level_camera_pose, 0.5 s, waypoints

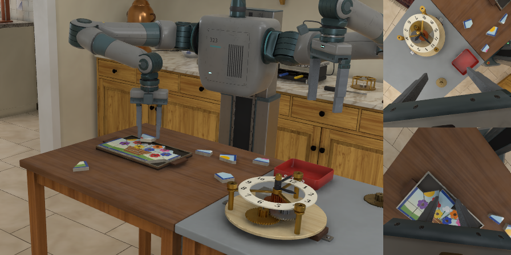R -132 561 1734, 0 100 -1, 100 0 -3, 54. L 376 324 1351, 0 100 0, -27 0 96, 125. Base. Camera 607, 1 29 96, 100 -4 0
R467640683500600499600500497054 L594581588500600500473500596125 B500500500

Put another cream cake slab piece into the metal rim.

R467641684500600500600500503049
